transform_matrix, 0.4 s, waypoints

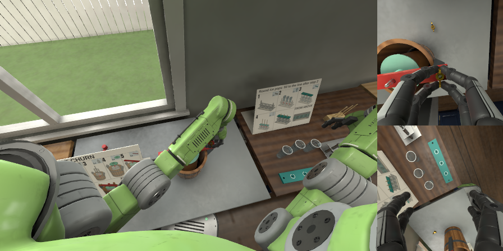R 446 -505 356, 0 0 -100, -100 10 0, 118, tips 18 -67 147, 18 67 147, -18 67 147, -18 -66 147. L 427 -50 241, 3 0 -100, 18 -98 0, 0, tips 19 6 146, 18 -9 146, -18 -7 146, -18 8 147. Base. Head 9 57. Camera 102 6 877, 53 8 -84, 15 -99 0
right matrix: -0.098 -0.995 0.000 0.446 -0.995 0.098 0.001 -0.505 -0.001 0.000 -1.000 0.356; gripper: 0.118; thumb: 0.018 -0.067 0.147; index: 0.018 0.067 0.147; middle: -0.018 0.067 0.147; ring: -0.018 -0.066 0.147
left matrix: 0.982 0.185 0.029 0.427 0.185 -0.983 0.003 -0.050 0.029 0.002 -1.000 0.241; gripper: 0.000; thumb: 0.019 0.006 0.146; index: 0.018 -0.009 0.146; middle: -0.018 -0.007 0.146; ring: -0.018 0.008 0.147
base: 0.000 0.000 0.000
head: 0.149 1.000

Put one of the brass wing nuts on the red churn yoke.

right matrix: -0.098 -0.995 0.000 0.446 -0.995 0.098 0.000 -0.505 0.000 0.000 -1.000 0.356; middle: -0.018 0.068 0.147
left matrix: 0.938 0.347 -0.002 0.426 0.347 -0.938 0.004 -0.048 0.000 -0.004 -1.000 0.257; gripper: 0.005; thumb: 0.019 0.009 0.146; index: 0.018 -0.012 0.146; middle: -0.018 -0.011 0.146; ring: -0.018 0.010 0.147
